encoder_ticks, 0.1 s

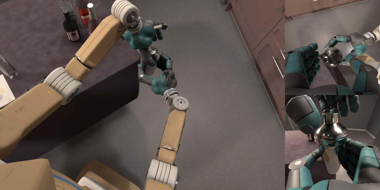R joints 42 -3 35 91 -43 -11, 728 92 193, 53 82 -21, 84 -55 0, 69, tips 0 -51 180, 43 44 184, 14 45 184, -14 44 184, -43 44 184. L joints 57 10 60 -150 96 -131, 726 104 316, 24 -32 -92, -84 -54 -3, 94, tips 0 61 181, 43 -59 184, 14 -59 184, -14 -59 184, -43 -59 184. Torso joints 747. Camera 202 -123 1225, 33 15 -93, 52 -85 5
2523,2016,2443,3089,1558,1926,69,0,-51,180,43,44,184,14,45,184,-14,44,184,-43,44,184,2692,2162,2735,341,3139,556,94,0,61,181,43,-59,184,14,-59,184,-14,-59,184,-43,-59,184,747

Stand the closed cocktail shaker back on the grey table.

2522,2016,2445,3088,1558,1927,54,0,-27,176,43,34,182,14,34,182,-14,33,181,-43,34,182,2680,2166,2741,356,3125,553,96,0,62,181,43,-59,184,14,-59,184,-14,-59,184,-43,-59,184,747
